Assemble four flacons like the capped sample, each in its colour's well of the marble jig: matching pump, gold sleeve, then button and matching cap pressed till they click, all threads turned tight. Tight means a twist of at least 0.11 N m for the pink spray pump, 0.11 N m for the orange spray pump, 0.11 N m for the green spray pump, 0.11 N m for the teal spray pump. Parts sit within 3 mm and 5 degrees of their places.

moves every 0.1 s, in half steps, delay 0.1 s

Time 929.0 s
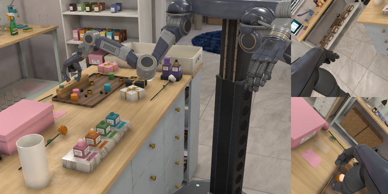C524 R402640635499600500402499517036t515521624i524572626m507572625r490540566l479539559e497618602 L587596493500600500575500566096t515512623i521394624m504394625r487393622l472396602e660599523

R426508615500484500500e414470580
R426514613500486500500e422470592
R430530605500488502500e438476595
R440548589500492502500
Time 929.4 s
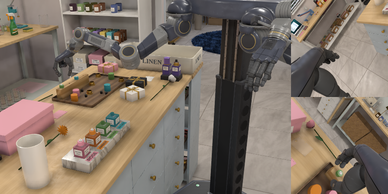C524 R386643660499600500400499506036t515521624i524572626m507572625r490540566l479539559e478611620 L587596493500600500575500566096t515512623i521394624m504394625r487393622l472396602e660599523

R463558557
R481554528500498502500
R494534506
hold
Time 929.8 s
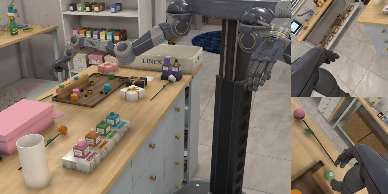C524 R378655671498600500400498503036t515521624i524572626m507572625r490540566l479539559e472610635 L587596493500600500575500566096t515512623i521394624m504394625r487393622l472396602e660599523

hold
hold
R502500502
hold
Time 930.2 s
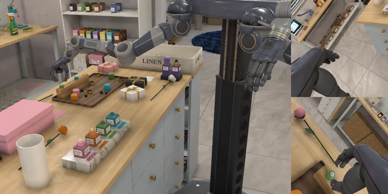C524 R378655671498600500400498503036t515521624i524572626m507572625r490540566l479539559e472611635 L587596493500600500575500566096t515512623i521394624m504394625r487393622l472396602e660599523

R502510502
R502526502500498500500
R504536502
R504536500
